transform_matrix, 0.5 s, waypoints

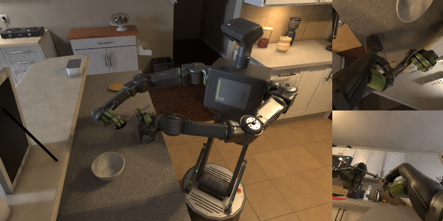R 541 -354 1158, 16 97 -18, 34 12 93, 0, tips 15 41 123, 23 55 125, 7 55 124, -10 43 56, -22 42 51. L 460 -307 1187, -28 -94 20, 22 14 97, 23, tips 15 -28 124, 24 -67 125, 6 -66 125, -10 -40 66, -21 -39 59. Camera 1005 161 1727, -69 -42 -60, -52 85 0
right matrix: -0.927 0.339 0.164 0.541 0.214 0.117 0.970 -0.354 0.309 0.934 -0.181 1.158; gripper: 0.000; thumb: 0.015 0.041 0.123; index: 0.023 0.055 0.125; middle: 0.007 0.055 0.124; ring: -0.010 0.043 0.056; little: -0.022 0.042 0.051
left matrix: 0.935 0.218 -0.279 0.460 -0.314 0.145 -0.938 -0.307 -0.165 0.965 0.204 1.187; gripper: 0.023; thumb: 0.015 -0.028 0.124; index: 0.024 -0.067 0.125; middle: 0.006 -0.066 0.125; ring: -0.010 -0.040 0.066; little: -0.021 -0.039 0.059

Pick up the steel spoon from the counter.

right matrix: -0.926 0.339 0.164 0.541 0.214 0.117 0.970 -0.353 0.310 0.933 -0.181 1.159; thumb: 0.018 0.062 0.114; index: 0.021 0.044 0.120; middle: 0.005 0.044 0.118
left matrix: 0.935 0.218 -0.278 0.459 -0.313 0.145 -0.939 -0.309 -0.165 0.965 0.204 1.188; gripper: 0.009; thumb: 0.015 -0.032 0.124; index: 0.024 -0.060 0.125; middle: 0.006 -0.061 0.125; ring: -0.010 -0.040 0.065
